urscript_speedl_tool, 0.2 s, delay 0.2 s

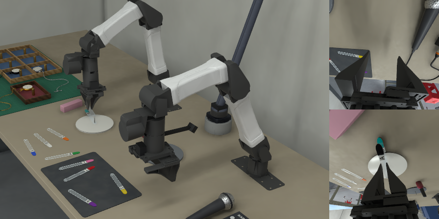R -260 932 1844, 6 98 -21, 92 3 40, 12. L 28 870 1325, 0 100 4, 45 4 -89, 75. Camera 980, 1 45 89, 100 -2 0

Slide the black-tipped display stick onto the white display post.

speedl(in_tool([0.001, 0.000, 0.008, -0.03, 0.00, -0.04]), a=5) # right
rq_move(249) # right
speedl(in_tool([0.000, 0.000, 0.000, 0.00, 0.00, 0.00]), a=5) # left
rq_move(0) # left
